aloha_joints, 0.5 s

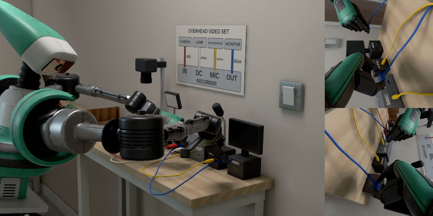R joints 123 75 -115 109 107 -29 -72, 594 -256 945, 69 -8 -72, 15 99 4, 8, tips 14 30 124, 16 60 125, 7 45 63, -10 43 56, -22 42 51. L joints 107 34 -98 105 52 -41 -4, 598 -30 942, 69 8 -72, -15 99 -3, 7, tips 15 -31 124, 16 -62 125, 6 -45 63, -10 -43 56, -22 -42 51. Torso joints 185. Base. Camera -298 -1301 1351, 53 83 -18, 84 -54 0
[1.871, 0.587, -1.702, 1.837, 0.907, -0.714, -0.068, 0.08, 0.015, -0.031, 0.124, 0.016, -0.062, 0.125, 0.006, -0.045, 0.063, -0.010, -0.043, 0.056, -0.022, -0.042, 0.051, 2.151, 1.316, -2.011, 1.905, 1.864, -0.507, -1.249, 0.08, 0.014, 0.030, 0.124, 0.016, 0.060, 0.125, 0.007, 0.045, 0.063, -0.010, 0.043, 0.056, -0.022, 0.042, 0.051, 0.185, 0.000, 0.000, 0.000]

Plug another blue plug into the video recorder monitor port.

[1.863, 0.623, -1.744, 1.799, 0.947, -0.532, -0.280, 0.00, 0.016, -0.042, 0.121, 0.017, -0.052, 0.122, 0.006, -0.045, 0.063, -0.010, -0.043, 0.056, -0.021, -0.042, 0.051, 2.014, 1.232, -1.918, 1.825, 2.077, -0.448, -1.610, 0.00, 0.016, 0.039, 0.122, 0.017, 0.053, 0.123, 0.007, 0.045, 0.063, -0.010, 0.043, 0.056, -0.021, 0.042, 0.051, 0.185, 0.000, 0.000, 0.000]
